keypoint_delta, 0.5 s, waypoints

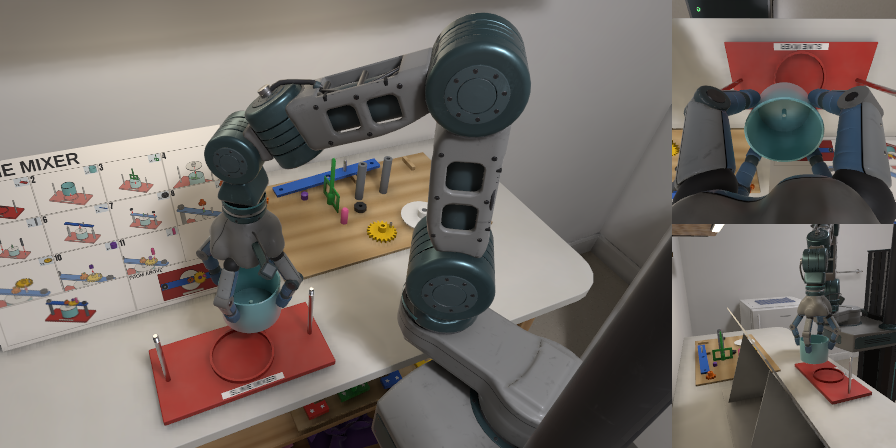R -97 607 522, 0 100 0, -94 0 35, 90, tips 0 -54 157, 54 0 157, 0 55 157, -54 0 157. Base. Camera 736, 4 66 75, 100 -6 0

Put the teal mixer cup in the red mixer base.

R489541454486500503514500492t500512498i481500497m500480497r520500496 B500500500
